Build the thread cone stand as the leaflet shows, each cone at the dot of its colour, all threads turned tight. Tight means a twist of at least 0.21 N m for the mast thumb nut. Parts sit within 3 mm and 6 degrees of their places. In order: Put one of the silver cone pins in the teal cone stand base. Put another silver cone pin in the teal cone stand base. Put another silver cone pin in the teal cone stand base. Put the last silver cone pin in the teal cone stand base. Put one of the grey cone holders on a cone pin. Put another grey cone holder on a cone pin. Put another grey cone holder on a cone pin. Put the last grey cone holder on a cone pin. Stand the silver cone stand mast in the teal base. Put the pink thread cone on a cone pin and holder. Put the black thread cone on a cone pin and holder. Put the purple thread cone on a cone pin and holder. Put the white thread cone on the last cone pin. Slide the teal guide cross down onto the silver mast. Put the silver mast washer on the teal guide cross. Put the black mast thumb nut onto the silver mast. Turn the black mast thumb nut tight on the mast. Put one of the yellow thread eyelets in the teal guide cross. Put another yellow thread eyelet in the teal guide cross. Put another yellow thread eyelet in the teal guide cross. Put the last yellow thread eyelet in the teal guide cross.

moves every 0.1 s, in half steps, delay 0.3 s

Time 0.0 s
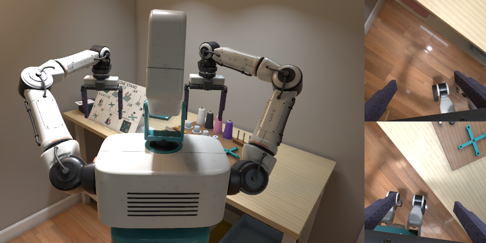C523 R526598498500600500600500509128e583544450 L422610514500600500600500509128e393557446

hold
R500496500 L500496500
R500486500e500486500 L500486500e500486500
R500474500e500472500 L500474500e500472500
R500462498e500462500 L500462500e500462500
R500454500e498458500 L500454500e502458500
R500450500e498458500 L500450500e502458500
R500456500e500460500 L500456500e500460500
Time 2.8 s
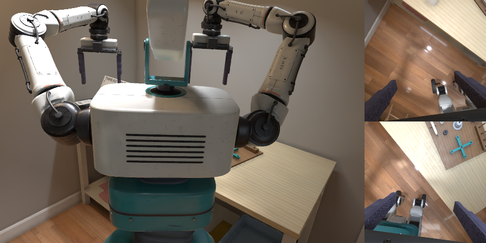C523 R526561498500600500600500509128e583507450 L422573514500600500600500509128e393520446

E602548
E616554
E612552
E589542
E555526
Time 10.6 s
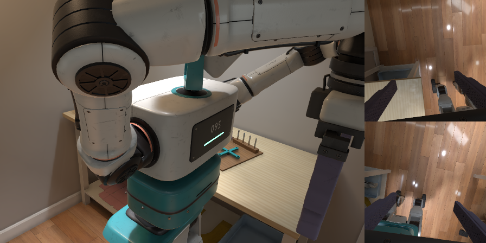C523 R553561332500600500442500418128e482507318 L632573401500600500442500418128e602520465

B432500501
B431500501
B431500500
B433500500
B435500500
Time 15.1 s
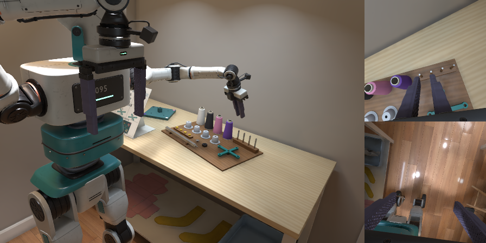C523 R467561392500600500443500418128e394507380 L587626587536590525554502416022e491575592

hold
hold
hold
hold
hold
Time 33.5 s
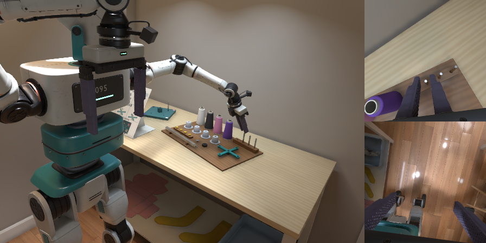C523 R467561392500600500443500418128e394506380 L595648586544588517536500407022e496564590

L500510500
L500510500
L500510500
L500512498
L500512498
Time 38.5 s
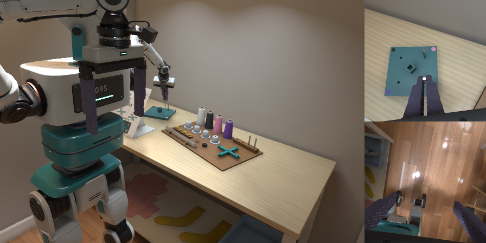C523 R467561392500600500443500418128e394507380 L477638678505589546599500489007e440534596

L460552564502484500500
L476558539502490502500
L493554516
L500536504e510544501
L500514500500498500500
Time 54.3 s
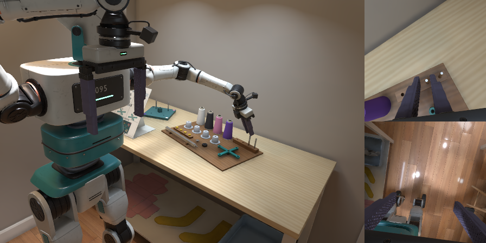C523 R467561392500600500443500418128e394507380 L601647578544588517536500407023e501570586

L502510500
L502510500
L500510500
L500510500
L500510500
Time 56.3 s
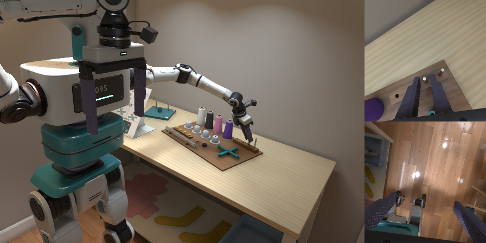C523 R467561392500600500443500418128e394507380 L601657578544588517536500407023e502573584

hold
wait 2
L500472500
L496442502
L477422515500492502500
L454420529500482502500
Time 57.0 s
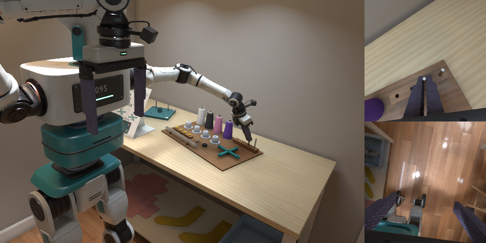C523 R468561392500600500443500418128e394507380 L601656578544588517536500407006e502573584

L425448546500472500500e450434533
L398482560500462500500
L388498568500456502500
L386500570500456502500
L386502568500456502500e441444513
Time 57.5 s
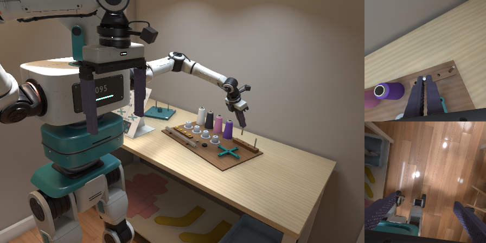C523 R467561392500600500443500418128e394507380 L588639586541588524551500414007e494560591

L386502568500456502500
L386500568500456502500
L386500568500456502500
L388500570500456502500e448464499
L392500576500458502500e450472499
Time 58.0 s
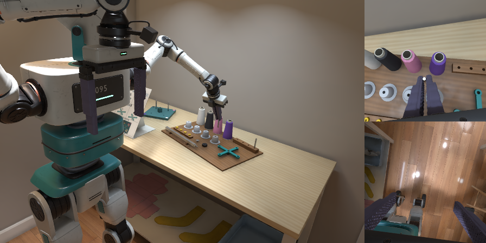C523 R467561392500600500443500418128e394507380 L557639605528588539581500442007e477543595

L397500580500458500500e456476498
L401500583500456500500e462480498
L405500589500456502500e468488498
L409500593500458502500e474496501
L411500591500458500500e478502503
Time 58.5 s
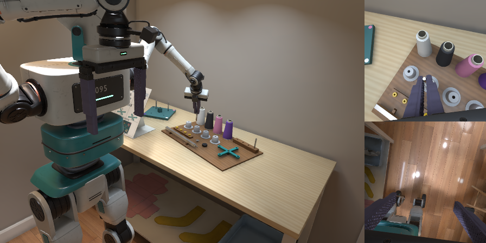C523 R467561392500600500443500418128e394507380 L527639626510588547598500480007e463532595

L413498591502458500500e482506505
L413498593502458502500e488514507
L413498593502458502500e489520509
L413500591502458500500e493530514
L415506587500458500500e499538516
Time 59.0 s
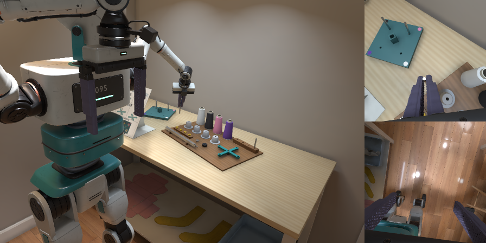C523 R467561392500600500443500418128e394506380 L501639652490588546598500521007e455532596

L430532572500466500500e511554521
L447556555502474500500e519562519
L472560532504486500500e519552513
L491548512e518534509
L500528500e508518504
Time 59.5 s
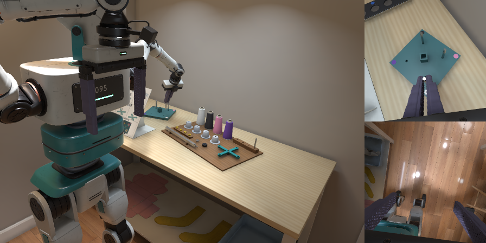C523 R467561392500600500443500418128e394506380 L479644674474588538583501556007e454542600

hold
hold
hold
L500500500
L498504500
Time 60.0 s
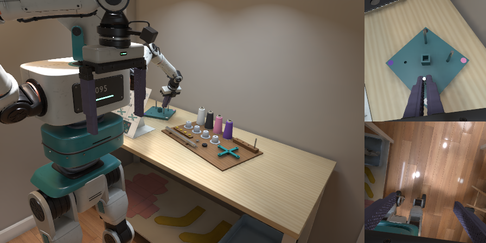C523 R467561392500600500443500418128e394507380 L477652677472588539581500559007e458551602

L498508500
L500510498498500500500
L502510498
L502510500
L500510502
L500514500
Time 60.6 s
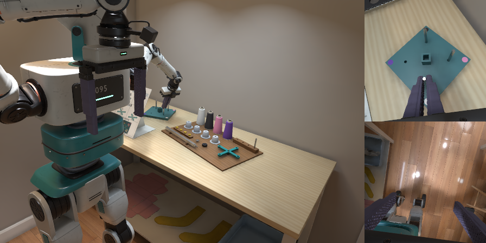C523 R467561392500600500443500418128e394507380 L476654677472588538581500559007e458552602

L500502500
hold
hold
hold
hold
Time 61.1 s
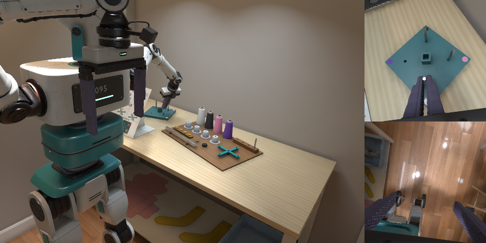C523 R467561392500600500443500418128e394507380 L476654677472588538581500559007e458552602

hold
hold
L500504500
L500506500
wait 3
L502508500
L500508500
L498506498
L498506500
L500508502
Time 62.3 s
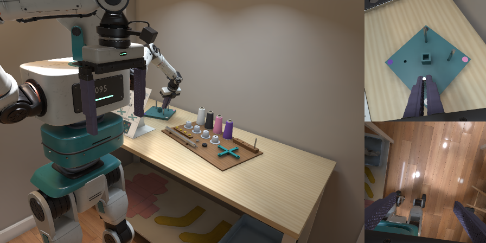C523 R467561392500600500443500418128e394507380 L476654677472588538581500559007e458553602

hold
L500506502
L502506502
L502508502
L504508500
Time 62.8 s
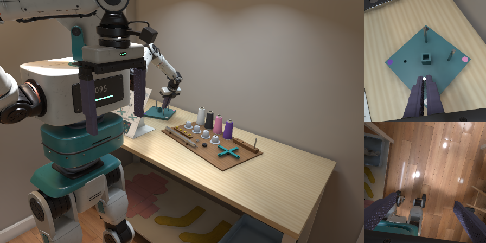C523 R467561392500600500443500418128e394507380 L476654677472588538581500559007e458553602

L504506498
L502506496500500500500
L502508496
L502508494
L500508494
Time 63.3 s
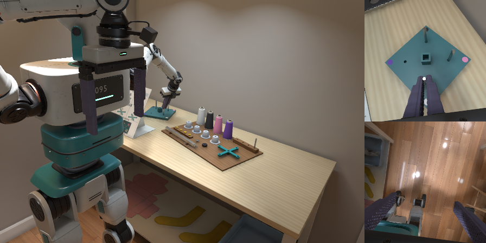C523 R467561392500600500443500418128e394507380 L476654677471588538581501559007e459553602

L498508494
L498508496
L496508496
L496508498
L496508500
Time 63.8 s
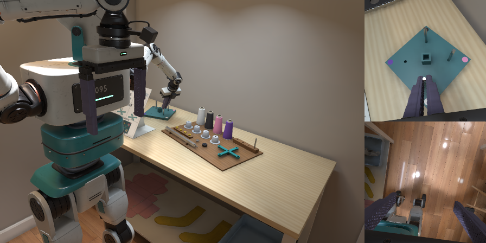C523 R467561392500600500443500418128e394507380 L476654677472587539581500559007e458552602

hold
L496508504
L498508504
L502508504
L504506504
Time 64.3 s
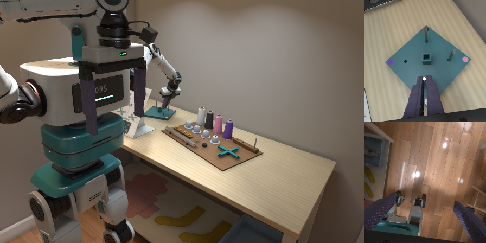C523 R467561392500600500443500418128e394507380 L476654677472588539581500559007e458552602

L506508504
L508508502
L510508501
L510508499
L512508499
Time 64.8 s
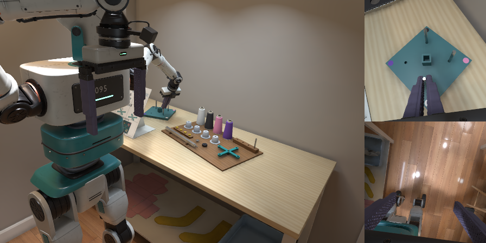C523 R467561392500600500443500418128e394507380 L476654678471588538581501559007e459553602

L514508497
L514508495
L508508494
L502508494
L500508492
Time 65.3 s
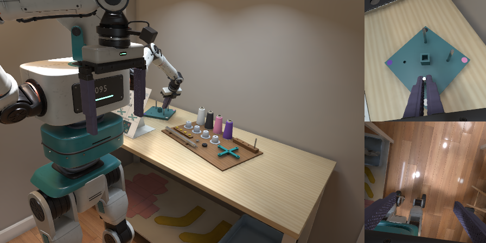C523 R467561392500600500443500418128e394507380 L477654678470587539581501559007e460553602

L499508490
L498508492
hold
L502506498
hold
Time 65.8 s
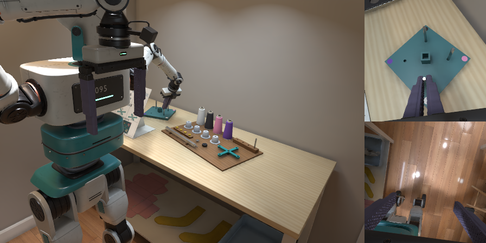C523 R467561392500600500443500418128e394507380 L477655677471587539581500559007e459552602

L502504498500500500500
L502504498
L502504498
L500506500500502500500
L500506500
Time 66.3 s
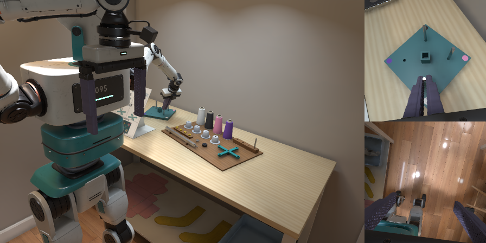C523 R467561392500600500443500418128e394507380 L477656677471587539581500559007e460553602

L500504500502500500500
L500504500
L500506502
L500506502
L500506500
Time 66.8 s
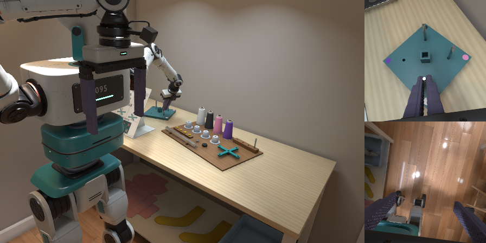C523 R467561392500600500443500418128e394507380 L477657677471587540581500558007e460553602

L500508500
L500510500
hold
L500508500
hold
hold
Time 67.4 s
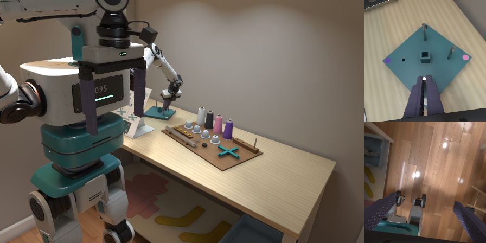C523 R467561392500600500443500418128e394507380 L477658677471587541581500559007e461554602

L500502502500500500500
hold
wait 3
L500502500500500500515
hold
hold
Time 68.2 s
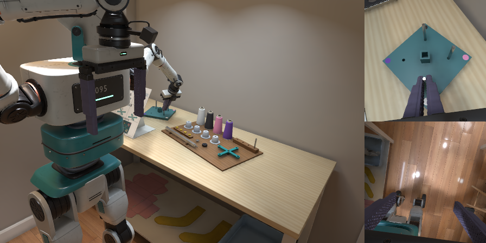C523 R467561392500600500443500418128e394507380 L477658677471587540581500558007e461553602

hold
hold
hold
hold
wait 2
L500472502
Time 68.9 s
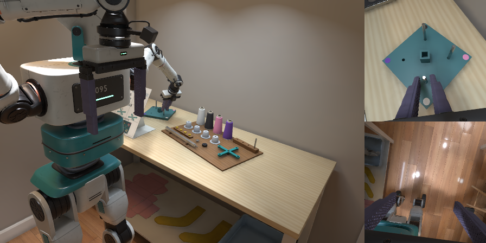C523 R467561392500600500443500418128e394507380 L477658677471587540581500558022e461553602

L504446496500502500500
L524442473500512500500
L547452451500524500500
L568472432500536500500e491448483
L581492416498542502500e497462486
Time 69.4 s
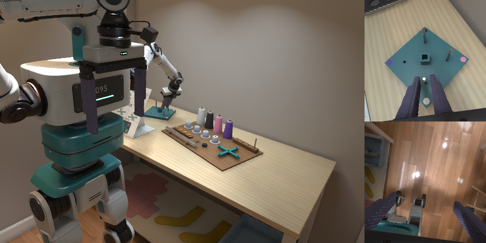C523 R468561392500600500443500418128e394507380 L478652677471587541582500558022e459549602

L587500411498544502500e507468486
L589500411498546500500e511474489
L589498409498546500500e511482491
L587498409498544500500e512490493
L587500407498544500500e516498497
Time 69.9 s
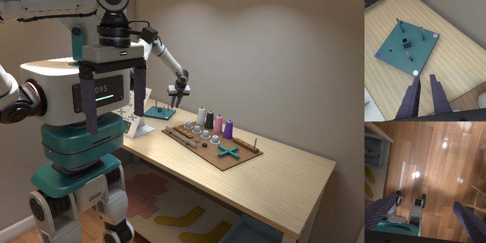C523 R467561392500600500443500418128e394506380 L497645657486587548596501527022e458535597

L589500407498544500500e520502499
L591500409498546500500e524508499
L593500413498546500500e528514502
L597498417500546500500e534520502
L601500420500546500500e540526502
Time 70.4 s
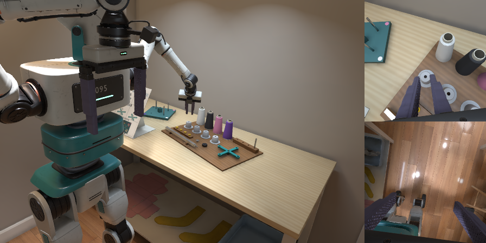C523 R467561392500600500443500418128e394506380 L522644631507587548599501483022e463533595

L604502424498546500500e542532500
L610500430498546500500e546536499
L610500432498546500500e546542499
L610500432498544500500
L610500432498544498500
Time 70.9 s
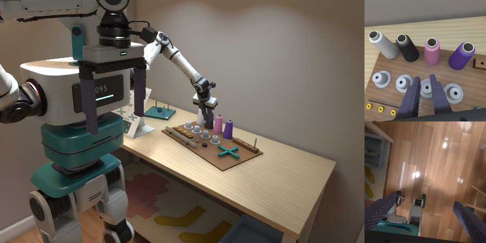C523 R467561392500600500443500418128e394507380 L549644607527588540582501442022e473540596

L608500430498546498500
L610498430500546498500
L608500432500546498500
L602500436498544500500
L591500443500538498500
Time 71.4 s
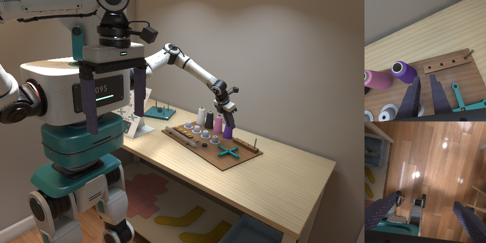C523 R467561392500600500443500418128e394507380 L580644588541588523549501413022e488553593

L564510458500528498500
L537520476500516498500
L519514491500508498500
hold
hold
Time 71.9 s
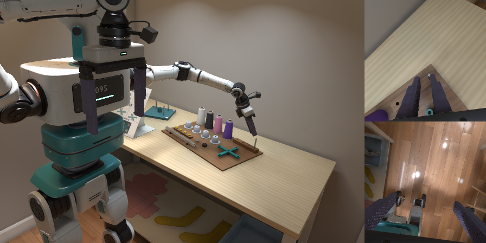C523 R468561392500600500443500418128e394507380 L605645571546589506514500401022e503572585

hold
hold
L500504500500498498500
L502508498
L502510500
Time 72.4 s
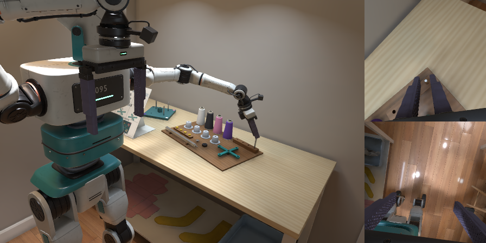C523 R467561392500600500443500418128e394507380 L607647570547588505510500401022e504574583

L502512500
L500512500
L500510500
L500510500
L500512500
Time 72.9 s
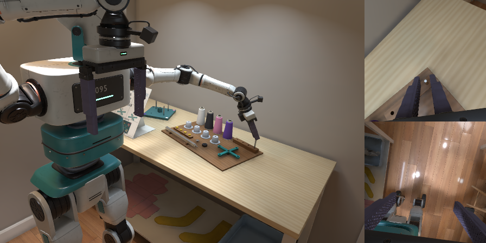C523 R467561392500600500443500418128e394507380 L608650570547588505511500401022e504574583

L500510500
L500510500
L500510500
L500510500
L500510500
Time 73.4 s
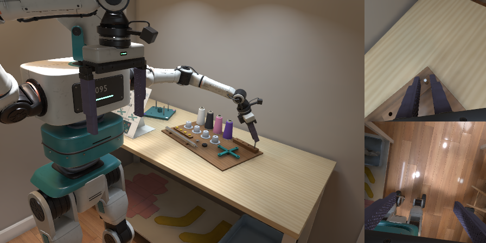C523 R467561392500600500443500418128e394507380 L608652570547588505511500401022e505575582

L500512500
L500510500
L500510500
hold
hold
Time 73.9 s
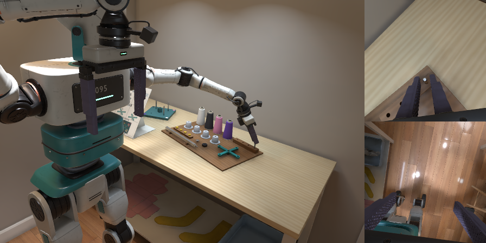C523 R467561392500600500443500418128e394507380 L608656570547588505511500401022e505576582

L500500500500500500478
hold
hold
hold
hold
hold
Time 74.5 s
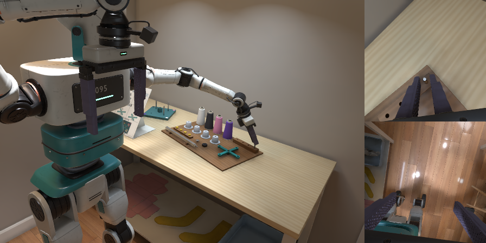C523 R467561392500600500443500418128e394507380 L608657570547588505511500401016e505577581

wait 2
L500472500
L498442502500498500500
L481422517500492500500
L458422534500482500500
L431448556500468502500
L408482575500458502500e438430541
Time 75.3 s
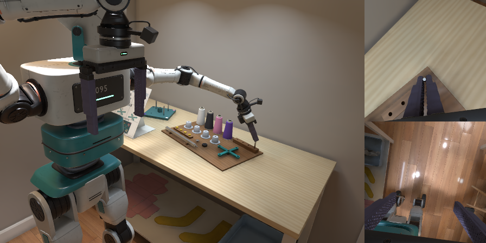C523 R468561392500600500443500418128e394507380 L608650570547588506512500401007e504574583

L397498582500454500500
L395500582500452502500
L395502582500452502500
L393502582500454502500
L393500580500454502500
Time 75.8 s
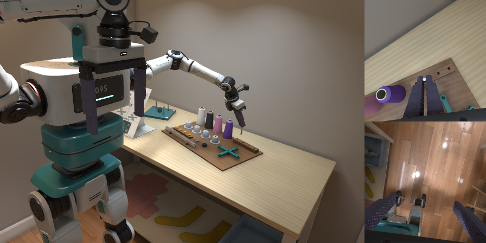C523 R468561392500600500443500418128e394507380 L588639587544587520542500409007e489556593

L395500580500454502500e450462505
L395500580500454502500e452466503
L393500578500452502500e454468501
L393500578500452502500e458472500
L393500578500454500500e460476498
